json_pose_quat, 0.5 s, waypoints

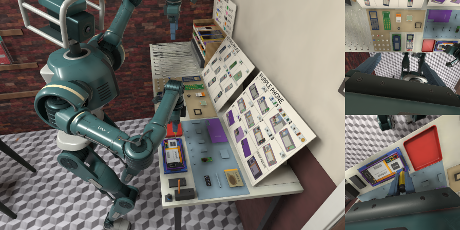R 412 -58 96, 0 0 -100, 1 100 0, 13. L 381 263 401, 0 0 -100, 0 -100 0, 110. Base. Camera 488 -760 776, -9 75 -65, 99 11 -2
{"right": {"position": [0.412, -0.058, 0.096], "rotation": [0.001, -0.007, -1.000, 0.002], "gripper": 0.013}, "left": {"position": [0.381, 0.263, 0.401], "rotation": [0.000, 1.000, 0.000, 0.000], "gripper": 0.110}, "base": [0.000, 0.000, 0.000]}

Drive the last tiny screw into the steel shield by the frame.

{"right": {"rotation": [0.002, -0.007, -1.000, 0.001], "gripper": 0.000}, "left": {"position": [0.381, 0.263, 0.400]}}
